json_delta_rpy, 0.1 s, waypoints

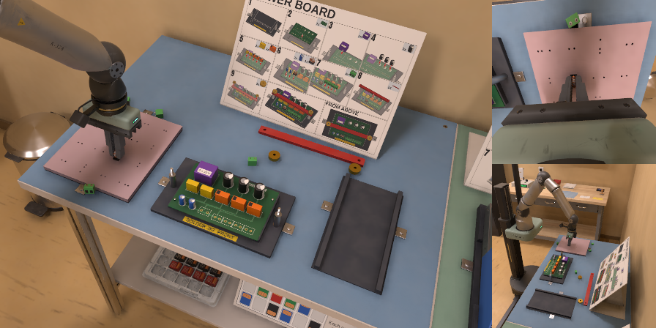R 498 -126 22, -12 -1 -99, -3 100 0, 7. Base. Camera -4 -616 760, 61 22 -76, 40 -91 6

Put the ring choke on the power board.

{"arm": {"position": {"x": -0.4, "y": -3.6, "z": 18.3}, "rotation": {"roll": 0.2, "pitch": 0.7, "yaw": -0.5}, "grip": 0.00}, "base": {"forward": 0.1, "left": 0.5, "turn_left": 0.0}}
